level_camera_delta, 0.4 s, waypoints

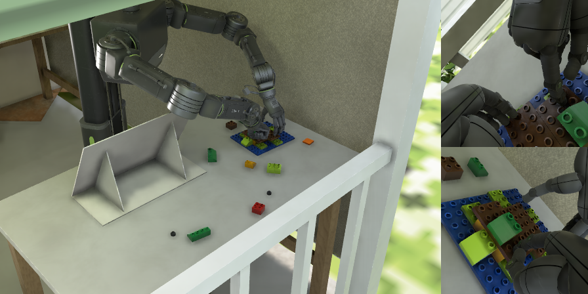R 122 1034 1612, -5 100 -7, 57 9 82, 0, tips 28 65 79, 24 92 102, 5 34 54, -8 32 50, -18 31 46. L 182 1020 1709, -11 98 14, -61 -18 78, 68, tips 12 1 104, 18 -80 105, 4 -80 105, -10 -81 102, -23 -78 90. Base. Camera 1077, 0 55 84, 100 0 0

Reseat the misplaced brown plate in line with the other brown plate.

R496515500494499504500t500500500i503493503m500500500r500500501l500500500 L500508501500500500501t500500500i500500500m500500500r500499500l499497498 B500500500
